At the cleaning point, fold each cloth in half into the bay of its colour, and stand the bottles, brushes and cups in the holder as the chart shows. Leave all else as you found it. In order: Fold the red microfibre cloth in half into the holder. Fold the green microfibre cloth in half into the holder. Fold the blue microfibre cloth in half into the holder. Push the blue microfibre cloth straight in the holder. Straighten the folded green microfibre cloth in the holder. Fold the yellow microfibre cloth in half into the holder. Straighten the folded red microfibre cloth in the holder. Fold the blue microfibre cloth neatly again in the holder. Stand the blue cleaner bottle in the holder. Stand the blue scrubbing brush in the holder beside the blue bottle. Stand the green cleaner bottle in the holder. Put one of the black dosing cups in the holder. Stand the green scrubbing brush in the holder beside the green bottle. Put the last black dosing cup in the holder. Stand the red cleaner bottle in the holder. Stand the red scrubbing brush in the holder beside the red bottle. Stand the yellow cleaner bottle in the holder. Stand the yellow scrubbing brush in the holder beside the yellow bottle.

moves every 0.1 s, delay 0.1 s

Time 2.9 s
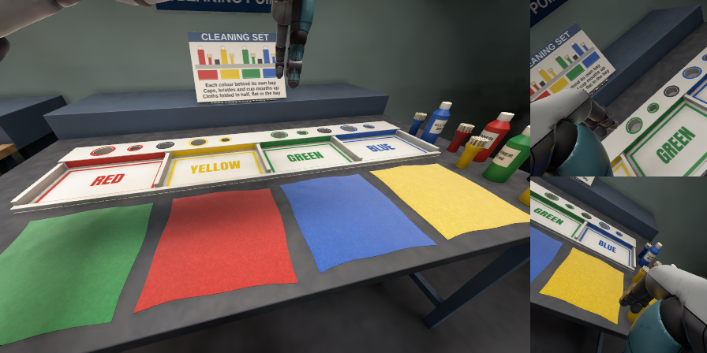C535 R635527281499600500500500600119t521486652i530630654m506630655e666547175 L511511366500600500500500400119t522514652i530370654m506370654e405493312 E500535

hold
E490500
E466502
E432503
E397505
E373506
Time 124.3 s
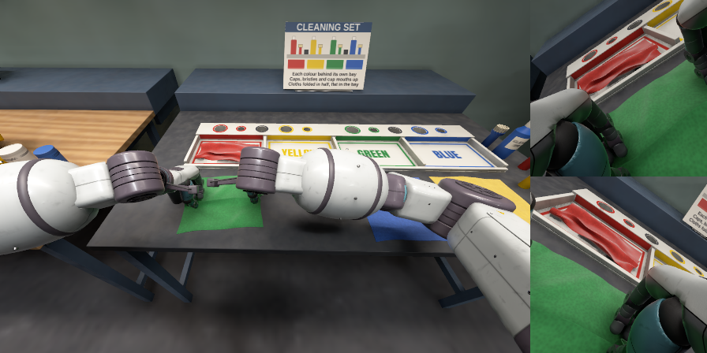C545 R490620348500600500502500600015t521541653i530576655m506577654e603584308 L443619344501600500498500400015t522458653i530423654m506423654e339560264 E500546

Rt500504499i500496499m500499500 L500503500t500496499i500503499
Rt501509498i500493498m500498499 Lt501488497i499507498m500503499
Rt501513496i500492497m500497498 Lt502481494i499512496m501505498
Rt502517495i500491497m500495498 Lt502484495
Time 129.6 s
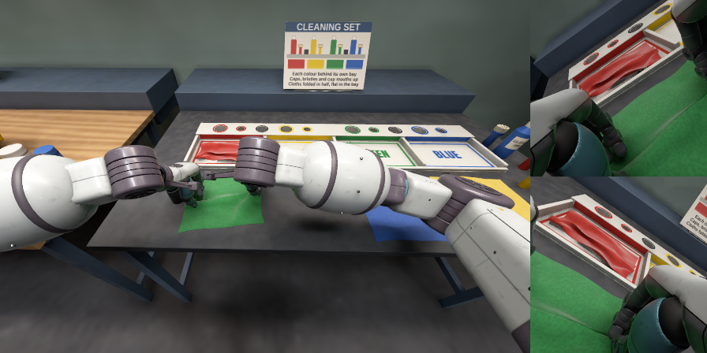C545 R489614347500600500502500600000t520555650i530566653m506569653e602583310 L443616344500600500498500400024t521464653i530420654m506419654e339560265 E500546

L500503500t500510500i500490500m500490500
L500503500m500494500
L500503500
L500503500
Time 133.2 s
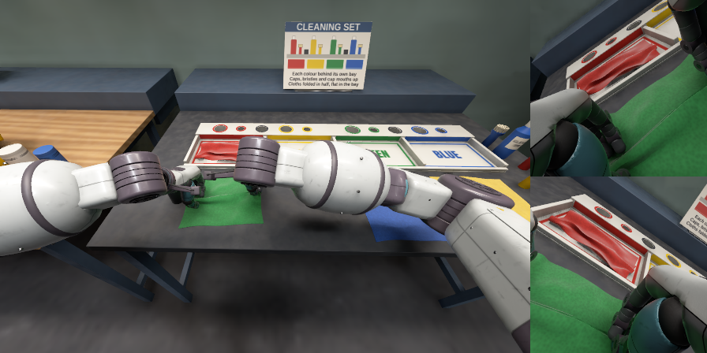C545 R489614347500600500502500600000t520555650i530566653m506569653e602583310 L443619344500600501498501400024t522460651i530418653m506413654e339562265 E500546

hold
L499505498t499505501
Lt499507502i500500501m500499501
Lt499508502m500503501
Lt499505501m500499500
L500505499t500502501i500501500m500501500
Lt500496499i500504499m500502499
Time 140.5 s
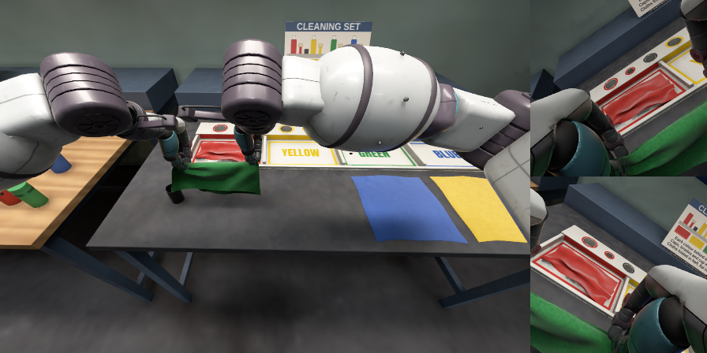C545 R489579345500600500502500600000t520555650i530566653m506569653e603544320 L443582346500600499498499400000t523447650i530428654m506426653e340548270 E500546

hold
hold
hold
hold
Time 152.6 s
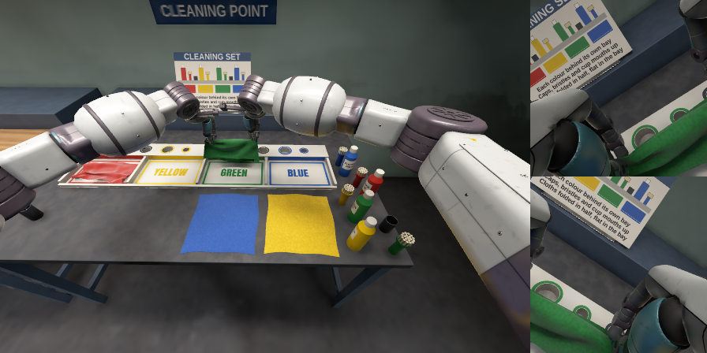C545 R486614423500600499501501600000t520555650i530566653m506569653e583554331 L440617424500600499499499400000t523447650i530428654m506426653e368564306 E500546

R499510523503500501500 L499510523503500500500
R500511523504500500500 L500512522503500500500
R500511521504500500500 L500512521504500500500e512504508
R501510517 L500511518
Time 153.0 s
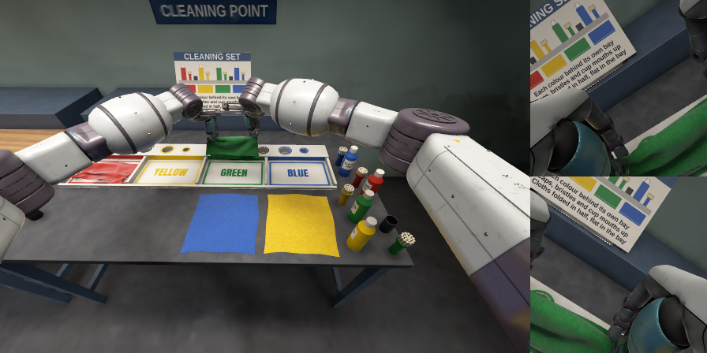C545 R486617432500600502501498600000t520555650i530566653m506569653e578556332 L440621433500600502499502400000t523447650i530428654m506426653e374565310 E500546

R500508512502500500500 L500508513
R500505506 L501505506
hold
R501499500501500500500 L499499500
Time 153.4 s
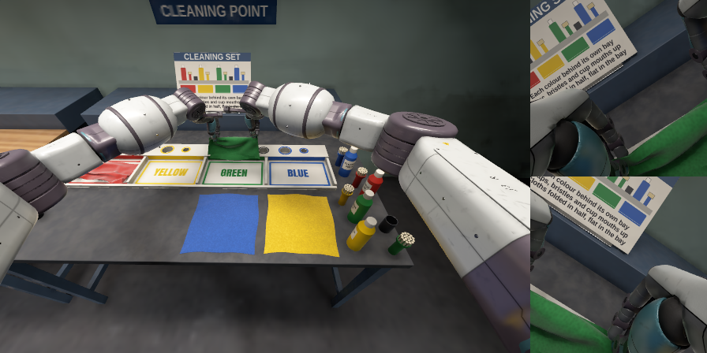C545 R486621436500600504501496600000t520555650i530566653m506569653e574558332 L440625438500600504499504400000t523447650i530428654m506426653e377567312 E500546

L500500499501500500500
R500500500
hold
hold
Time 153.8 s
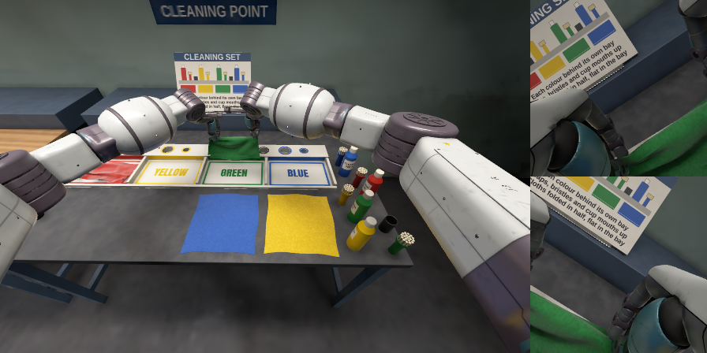C545 R486620437500600505501495600000t520555650i530566653m506569653e575558332 L440624438500600505499505400000t523447650i530428654m506426653e377567312 E500546

hold
R500502498 L500502499
R500504497501500500500 L499504497501500500500
R500508495 L499507495
R500510494502500500500 L499509494502499500500
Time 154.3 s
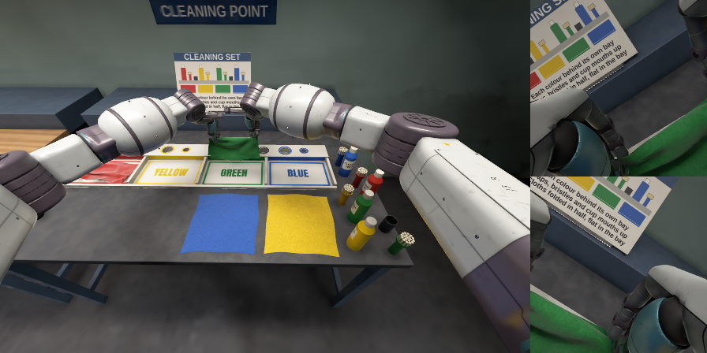C545 R486621436500600506501494600000t520555650i530566653m506569653e575559332 L440625438500600505499505400000t523447650i530428654m506426653e377567312 E500546

R499512493502500500500 L500510493502499500500
R500513492502500500500 L500511492502500501500
R500511492502500500500 L499511492502500501500
R500510492502500500500e506504498 L499510492502500500500
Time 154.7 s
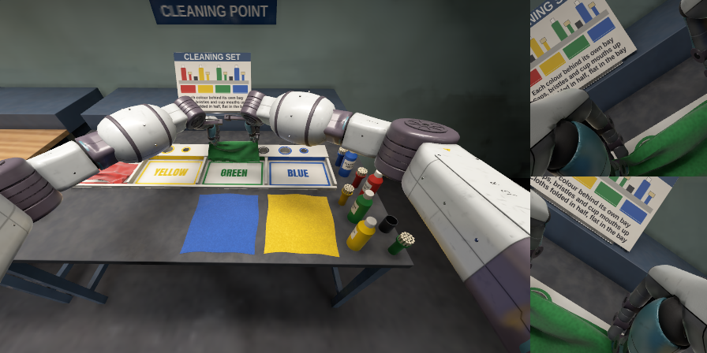C545 R486626433500600508501492600000t520555650i530566653m506569653e577562331 L440629435500600508499508400000t523447650i530428654m506426653e374570309 E500546

R500510492502500500500e506503498 L499509492502500500500
R500510490502500500500 L499508491502500500500
R500509489 L500508490
R500508489502500500500 L500507490502500500500
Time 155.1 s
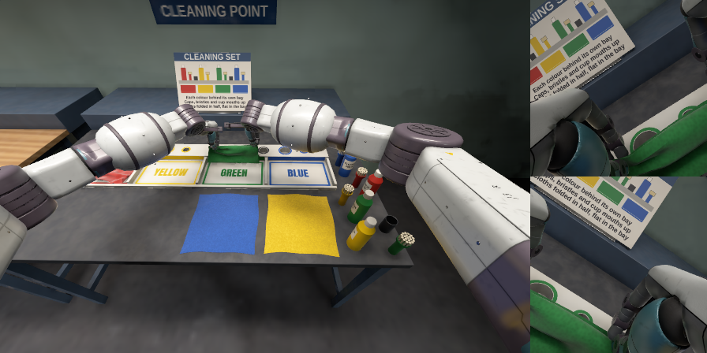C545 R486630430500599511501489599000t520555650i530566653m506569653e580563330 L439633432499599511499511401000t523447650i530428654m506426653e372572306 E500546

R500508489 L500506490e492501493
R500508489502500500500 L500507490502500500500
R500507489 L500506490
R500507489502500500500 L500507490501500499500
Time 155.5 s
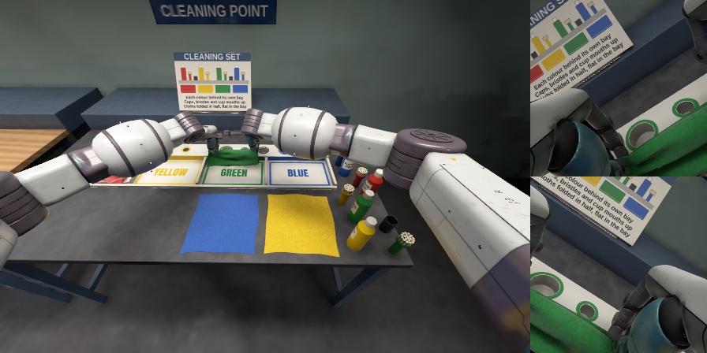C545 R486633426500599513501487599000t520555650i530566653m506569653e582566328 L439635428499599514499514401000t523447650i530428654m506426653e369573303 E500546

R500509489 L500506490502500499500
R500509489502500500500e505503498 L500506490502500500500
R500508489 L500507490502500500500
R500507489502500499500 L500507490
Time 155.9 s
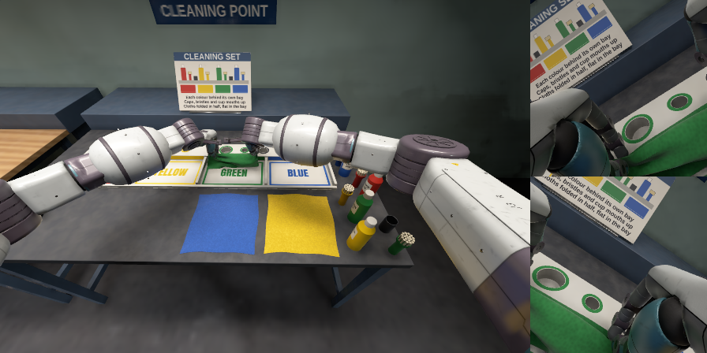C545 R485636421500599516501484599000t520555650i530566653m506569653e585568327 L439637424500599516500516401000t523447650i530428654m506426653e366575300 E500546

R500508488 L500507490501500500500
R500508488502500500500 L500506489502500500500
R500507489 L500507489502500500500
R500507488502500500500 L500506489502500500500
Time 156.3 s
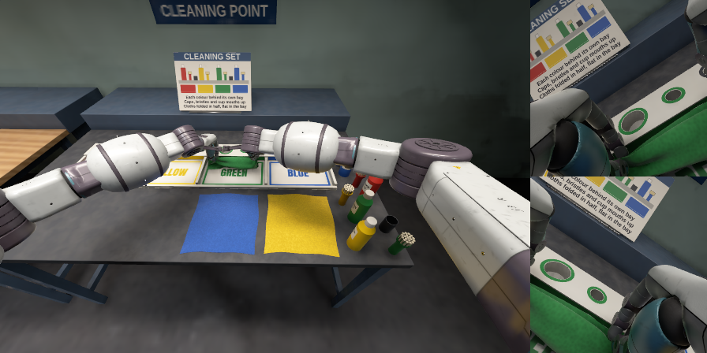C545 R485638417500598518501482598000t520555650i530566653m506569654e587570326 L439640420500598518499518402000t523447650i530428654m506426653e364577297 E500546

R500507488 L500505490
R501508488501500500500 L499506489501500500500e494500493
R500507489501500500500 L500506489502500500500
R500507489502500500500 L500505489
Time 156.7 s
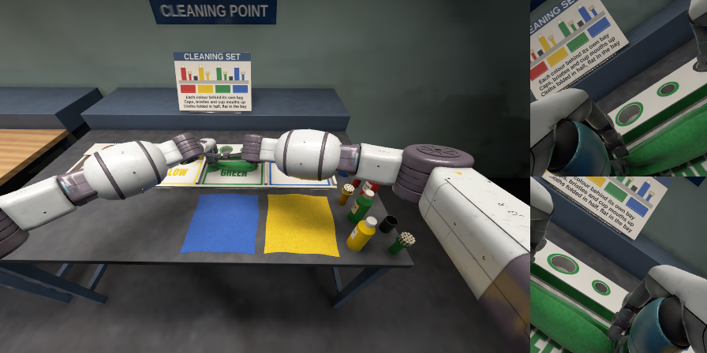C545 R485642412500598520501480598000t520555650i530566653m506570654e589573324 L439643415500598520499520402000t523447650i530428654m506426653e362578294 E500546

R500508487502500500500e504504497 L501506488501500500500
R500507488502500500500e504503498 L500505489502500500500
R500506488 L500506489
R500507488501500500500 L499506489501500500500
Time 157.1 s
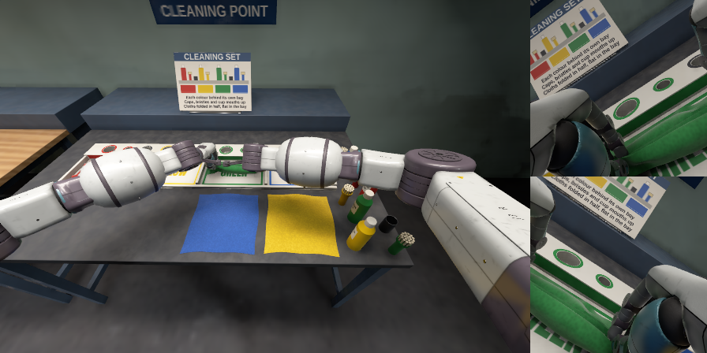C545 R486644407500597523501477597000t520555650i530566653m506570654e591575323 L439645411500597523499523403000t523447650i530428654m506426653e360580291 E500546

R500506488502500500500 L499504490502500500500
R499506488502500500500 L500505489502500500500
R500507487502500499500 L501506488502500500500
R500506487502500499500 L500504489502500500500
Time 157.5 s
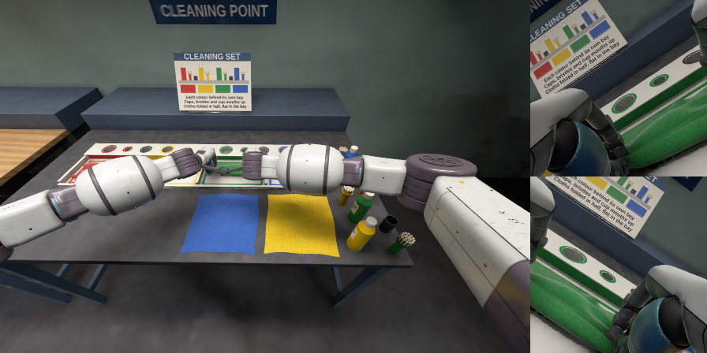C545 R485647402500597525501475597000t520555650i530566653m506570654e592577322 L439647407500597525499525403000t523447650i530428654m506426653e357582287 E500546

R500506487502500500500e503503497 L500505489502500500500
R500505488502500500500 L499504490502500500500
R500504491502500500500 L500503491502500500500
R500504493 L500504493
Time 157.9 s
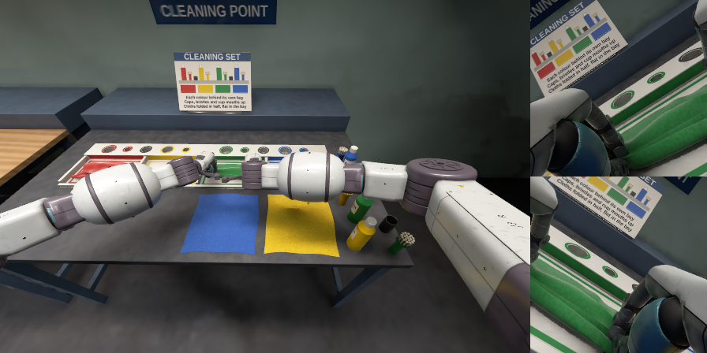C545 R485649397500596528501472596000t520556650i530566653m506570654e593579320 L439648403500596528499528404000t523447650i530428654m506426653e356583284 E500546

R500502496 L500502497
hold
hold
hold
Rt504510496i499492497
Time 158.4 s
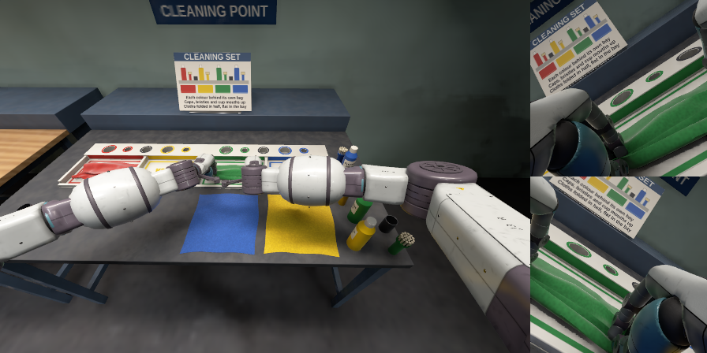C545 R485650396500596529501471596000t520556650i530566653m506570654e594580320 L439649401500596529499529404000t523447650i530428654m506426653e355584282 E500546

Rt503502499i499497499m500498499 L500500499
R500501500t502492502i499504501m500502500 Lt500492497i500509497m500502499
Rt502489503i500506501m500503501 L500501499t500495498i500507498m500501500
R500501499t502486503i500507501m500505501 L500501499t500496499i499506498
R500500499501500500500t501491502i500505501 L500501498t499502501i499502500m500500501
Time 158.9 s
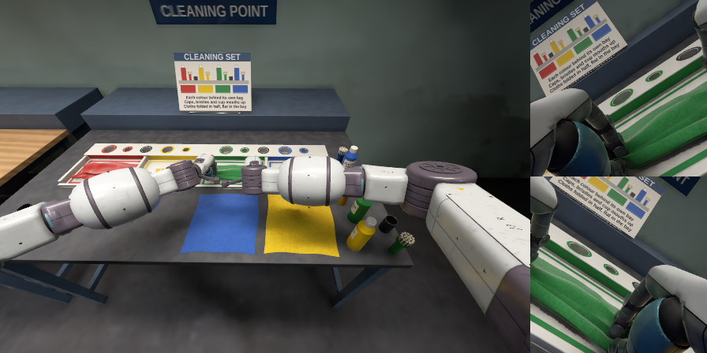C545 R485650395500596529501471596003t521548652i530570654m506572654e594581320 L439649400500596529499529404000t523448651i530428654m506426653e355584282 E500546

Ri500504500m500503500 L500500498501500500500t499511502i500496500m500498501
Rt500497500i500503500m500502500 Lt499514502i500494501m499496501
R500501500t500496500i500503500m500502500 L500500499t499512502m499498501
Rt500494500i500503500m500503500 L500501499t499511501i500494500m500496500
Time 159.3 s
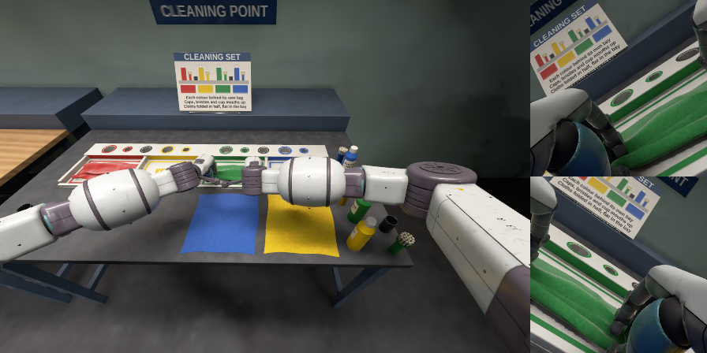C545 R485650395500595530501470595014t522541653i530575654m506576654e594581320 L439649400500595530499530405013t522457652i530424654m506423654e355584282 E500546

Lt499510501m500497500e499497501
Rt499494500i500502500 Lt500510501
Rt499495501 Lt500510501
Rt499495501 Lt500509502
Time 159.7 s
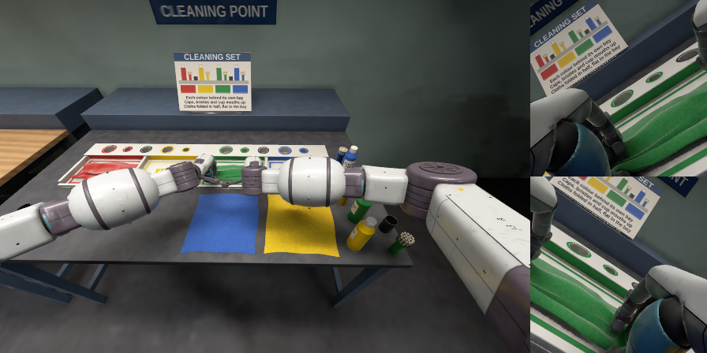C545 R485650395500595530501470595019t522539652i530578654m506578654e594581320 L439649400500595530499530405022t521462652i530420654m506420654e354583282 E500546

Rt499495501 Lt500509502
Rt499495501 L500503499t500502501m500501500
Rt499494501 Lt500497499i500503499m500502499
Rt499494502 Lt501492498i500505499m500503499
hold
R500501499 Lt501496500
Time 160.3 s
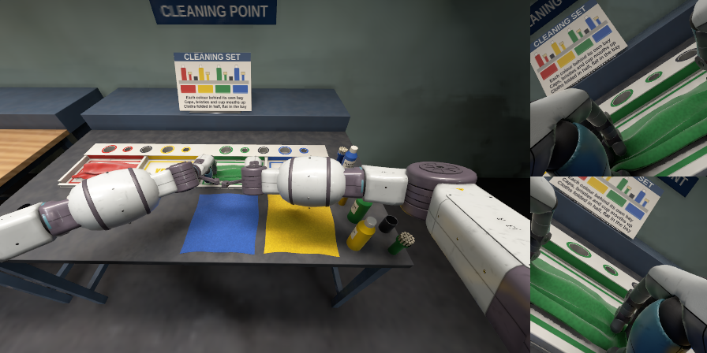C545 R485650395500595530501470595019t521539653i530578654m506578654e594581320 L439649399500595530499530405018t522460652i530422653m506422654e354583282 E500546

R500499498t499493501 L500498498m500501500
R501496496 L499495494500500499500t500502501i500499500
R501491494 L498491491t499503501i500499501
R501487493499500500500e504492502 L498488490499501500500t499508502i500495502m500496501
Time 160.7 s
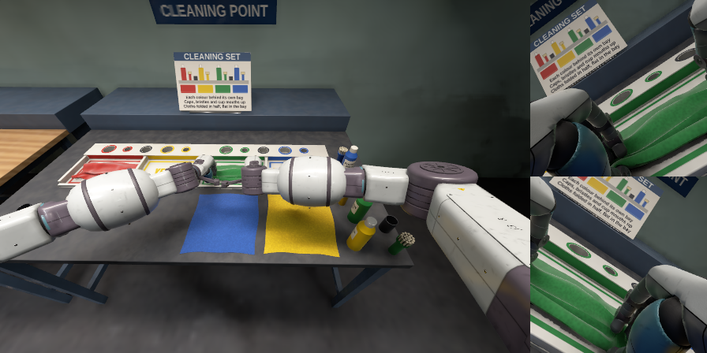C545 R485649395500595530501470595020t521538653i530578654m506578654e594581319 L439649399500595530499530405012t522456651i530424653m506423653e354583281 E500546

R501484494497500500500e504489503 L500485491497501500500
R501486497496500500500e503489503 L499487494496500500500m500497501
Rt501503500 Li500499500
Rt501505499 L500499499t500501500
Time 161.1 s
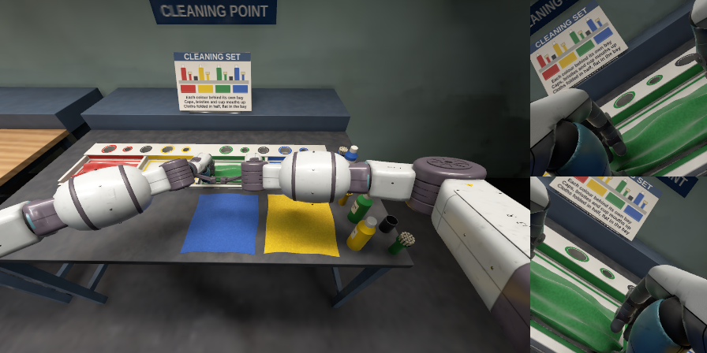C545 R486643393500596527501473596026t520532654i530578654m506578654e596577320 L439643395501596527499527404023t521463653i530420655m506420654e351580280 E500546

hold
hold
hold
R501495499498500500500 L499494498498500500500
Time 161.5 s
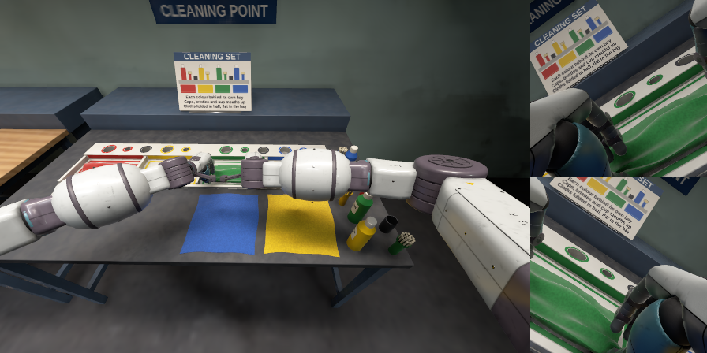C545 R486643392500596526501474596021t521537653i530578654m506578654e596577320 L438643395500596526499526404024t521464653i530420655m506420655e351579280 E500546

R501489498495500500500 L499488497495500500500
R502480497493500500500 L498479495493500500500
R503476494490500500500e504481505 L498476492490500500500
R503474491490500500500e504480505 L498474488490500500500
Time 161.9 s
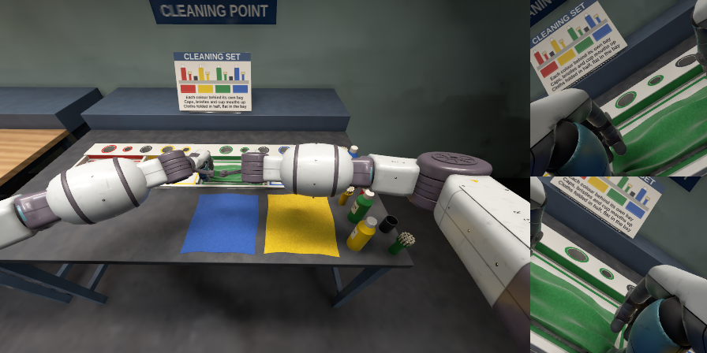C545 R486639391500598521501479598021t521537653i530578654m506578654e597574321 L438639393500598521499521402024t521464653i530420655m506420655e350576281 E500546

R502477488490500500500e503482504 L498476485489500501500
R501481483490500500500 L498480481490500501500
R500483481491500500500 L499482480491500500500
R500488481493500499500 L500489481493500500500
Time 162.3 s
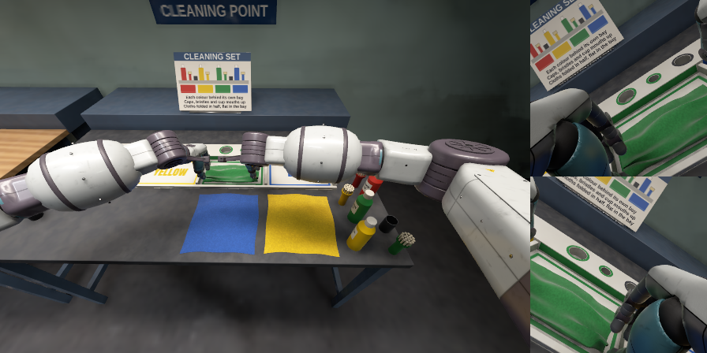C545 R487630386500600508501492600021t521537653i530578654m506578654e599567322 L437629387500600508499508400024t521464653i530420655m506420655e349569282 E500546

R500492485495500499500 L500492485495500500500
R500496492 L500496492
L500498497498500500500
L500500500
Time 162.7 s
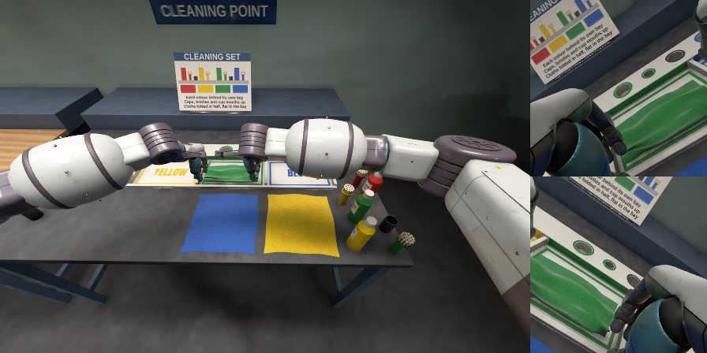C545 R487626380500600501501499600021t521537653i530578654m506578654e599566322 L437625381500600501499501400024t521464653i530420655m506420655e347567281 E500546

hold
hold
L495501505501503500500
L490502510501506500500e495494495
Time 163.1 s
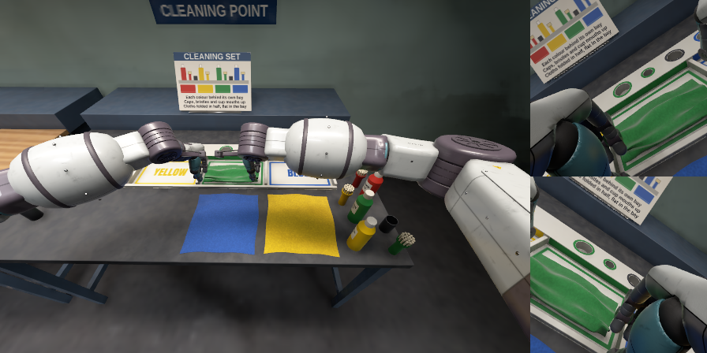C545 R487626380500600500501500600021t521537653i530578654m506578654e599566322 L437625380500600500499500400024t521464653i530420655m506420655e347567281 E500546

L482504516502510499500e493492492
L477504520502513499500
L474505522503514499500
L474504524503514499500
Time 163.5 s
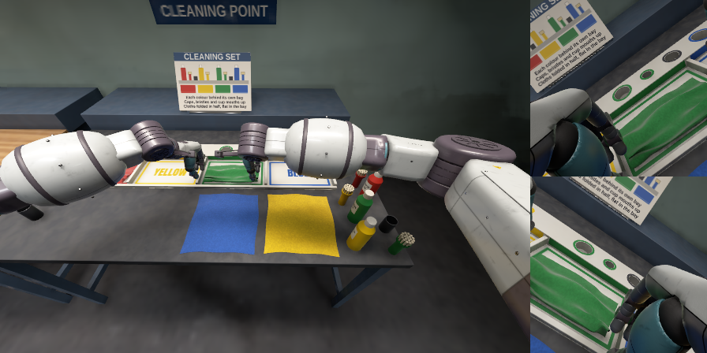C545 R487626380500600500501500600021t521537653i530578654m506578654e599566322 L431627386500600502487502401024t521464653i530420655m506420655e345565278 E500546

L474505523503515499500
L474504523503515499500
L474504523503514499500
L474505523503514498500
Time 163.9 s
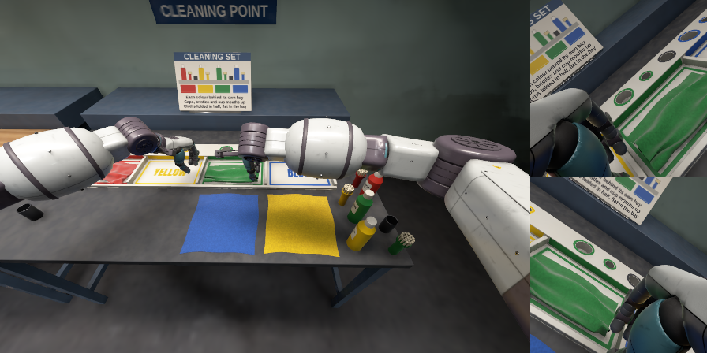C545 R487626380500600500501500600021t521537653i530578654m506578654e599566322 L421628395502600505467506406024t521464653i530420655m506420655e343563277 E500546

L476506523503514498500
L478507523503515499500
L481507523502515499500
L482508523502515498500
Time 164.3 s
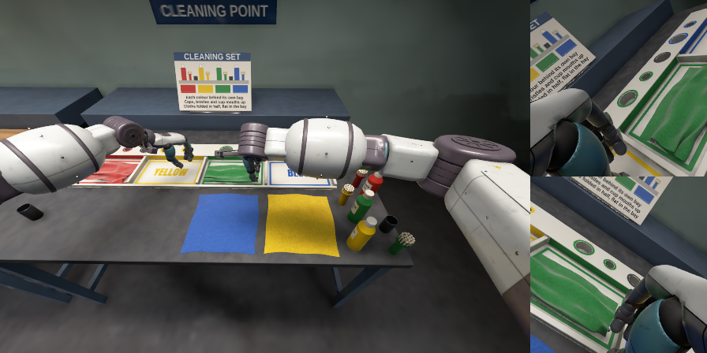C545 R487626380501600500501500600021t521537653i530578654m506578654e599566322 L412630405505600508449510415024t521464653i530420655m506420655e345564279 E500546

L484509523502515498500e515511518
L486509523503516498500e518512521
L488508524503516498500
L487509523502515498500
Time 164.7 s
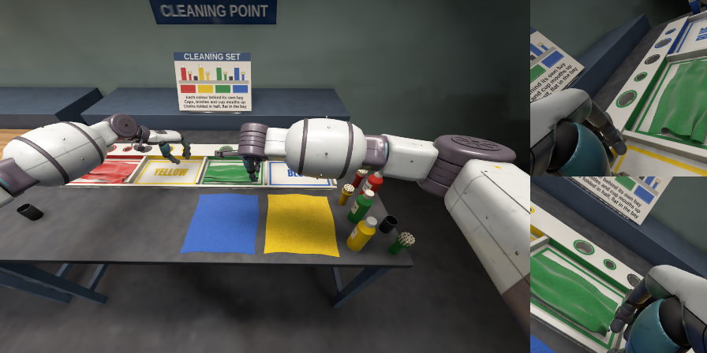C545 R487626380501600500501500600021t521537653i530578654m506578654e599566322 L405634414510599509432514428024t521464653i530420655m506420655e351568286 E500546

L488510523502515498500
L488509523502515498500
L490507519502513499500
L493505514501509500500
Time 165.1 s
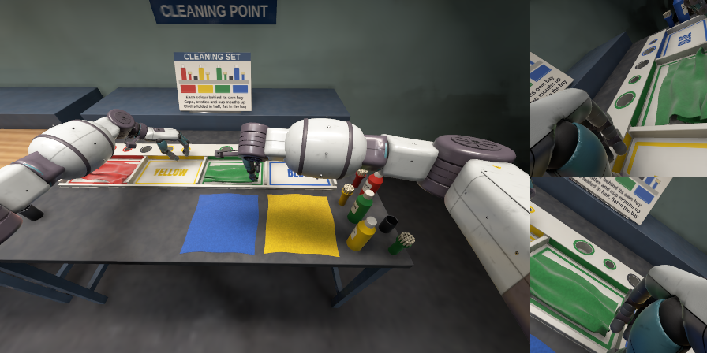C545 R487626380501600500501500600021t521537653i530578654m506578654e599566322 L400637424516598510419519445024t521464653i530420655m506420655e363574297 E500546

L496503507501505500500
hold
L499499500500500501500
hold
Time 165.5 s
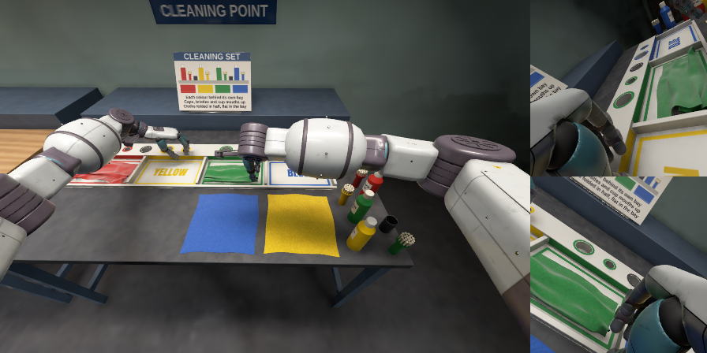C545 R487626380501600500501500600021t521537653i530578654m506578654e599566322 L399639427518598510414521452024t521464653i530420655m506420655e370575304 E500546

L500500500
R501500499i500501500m500501500 L502500496500498501500t500501500m500499500
R500501496 L505498490499495501500
R499501492t500499500i500502500m500502500 L509495481498491501500t500502500i500499500m500498500
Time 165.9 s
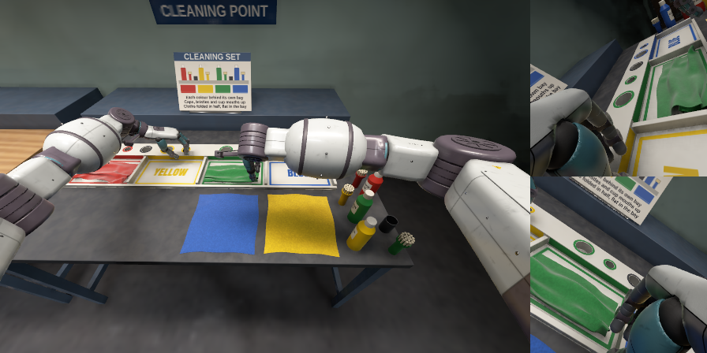C545 R487626380500600500501500600021t521537653i530578654m506578654e599566322 L399639427517598510415519452024t521464653i530420655m506420655e369575303 E500546

R498501487 L514493471498488502500m500499500e461491463
R499502485t500498500m500502500e503500499 L517492465498485502500i500498500m500499500e459485459
R499502485i500501500 L519491464498484502500e463481462
R499502486t500498500i500502500m500502500 L520491464498484502500t500501500i500498500m500499500
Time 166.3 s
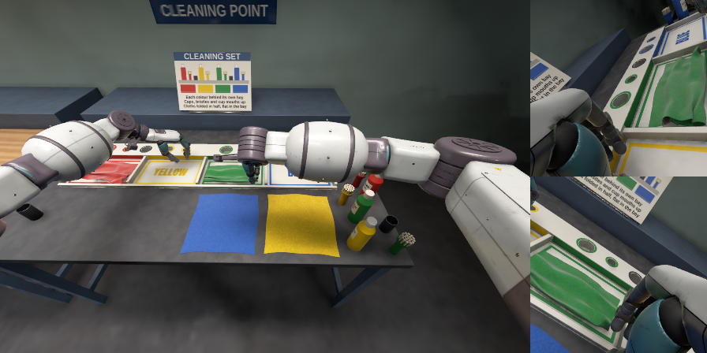C545 R487627376500600500501500600024t521536653i530580654m506580654e600566322 L404636417512599509423515438027t521466653i530419655m506418655e355572290 E500546

R499503486499500501500 L520493464497485502500m500499500
R499503486t500498500m500502500 L519492465497485501500t500502500m500498500
R499502486 L519491466497484501500i500499500
R498502485t500498500i500502500 L519492465497484502500t501502500i500499500m500498500
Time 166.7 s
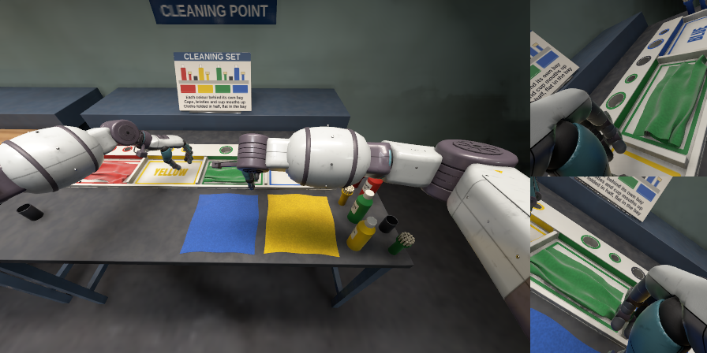C545 R486628370499600500501500600027t521534653i530582654m505582654e601568321 L411633403507599508438510422030t521467653i530417655m506417655e345564278 E500546

R498502485m500501500e500500500 L519494464497484502500
R499503485t500498500i500502500m500502500 L519495465497485502500t500502500i500498500
R499504485 L518497465498486501500t500501500i500499500m500499500
R499505484t501498500i500502500m500502500 L517500464498487501500t500502500i500498500m500499500e493497487
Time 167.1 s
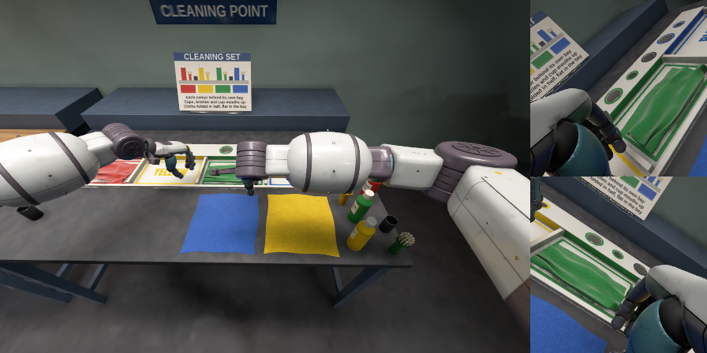C545 R486629364499600500501500600031t521533653i530584654m505584655e601568321 L418630388502600505456506410033t521469653i530416655m506415655e340560271 E500546

R498505483i500501500 L517502463498488501500t500501500m500499500
R498505483t500498500i500502500m500501500 L517503463498489500500t500502500m500498500
R498506483 L517505463498489500500t500501500i500499500
R498506483t500498500i500502500m500502500e499503499 L517506463498489500500t500502500i500499500
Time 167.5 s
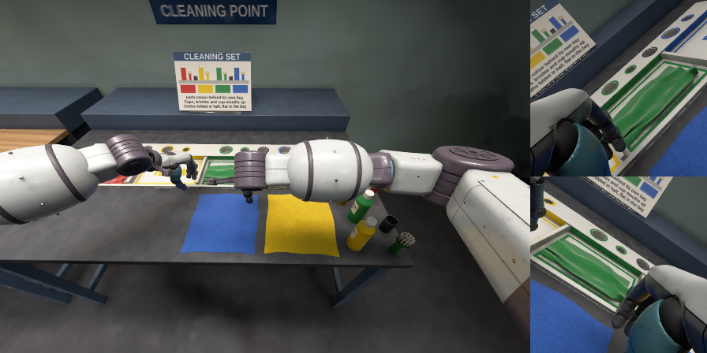C545 R485631357499600500501500600035t521531653i530586654m505586655e601571320 L425631373501600504472504404036t521470653i530414655m506414655e337560265 E500546

R498506483 L518505463498489501500
R499505484t500498500i500502500m500502500 L517505463498489501500t500502500i500498500m500499500
R499506483 L517505463498489500500
R499505485t500498500i500502500m500502500 L515505467498491500500m500498500
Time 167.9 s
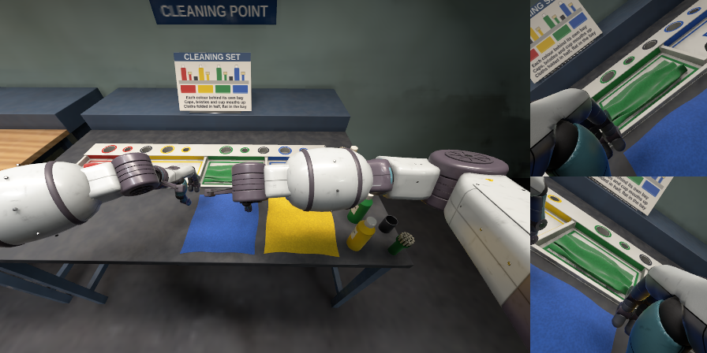C545 R484633350499600500501500600038t521529653i530588654m505588655e601573319 L432633359500600502488502401039t521472653i530413655m506413655e336563263 E500546

R499504488 L512503474499493501500t500501500e502504503
R499503493 L508503484499495501500
L504501493
hold
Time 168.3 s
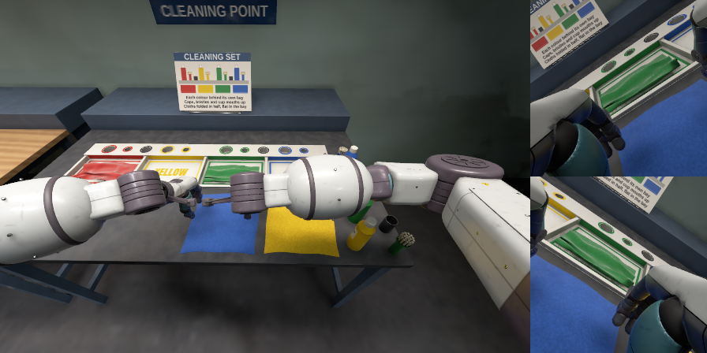C545 R484635345499600500501500600042t521527653i530589654m505589655e600575319 L436634348500600501499501400041t521473653i530411655m505411655e337564263 E500546

R500500500
hold
L500501500
R500504500 L500503500
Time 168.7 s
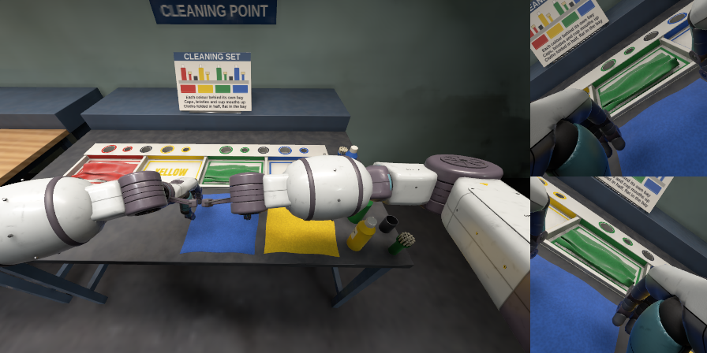C545 R484635345500600500501500600042t521527653i530589654m505589655e600575319 L437634347499600500499500400042t521473653i530411655m505411655e337564263 E500546

R500507500e500500500 L500507500
R500512499 L499511500
R500514500 L499514500499501500500
R500517499 L499516499
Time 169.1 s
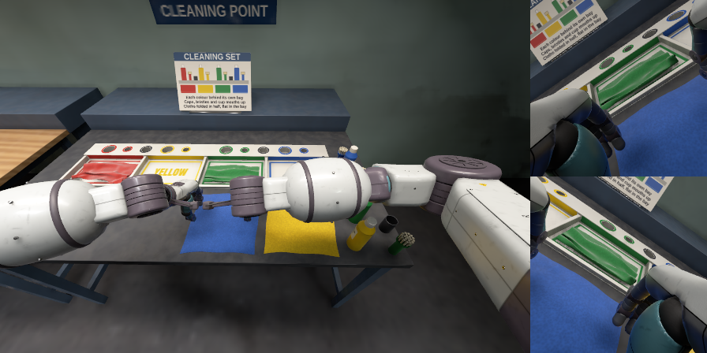C545 R484638345500600500501500600042t521527653i530589654m505589655e600576319 L437638347499600500499500400042t521473653i530411655m505411655e337565263 E500546

R501517499500501500500 L500516499500501500500
R501517499 L500517499
R500517499e498506498 L500517500500501499500
R500516499 L499516500
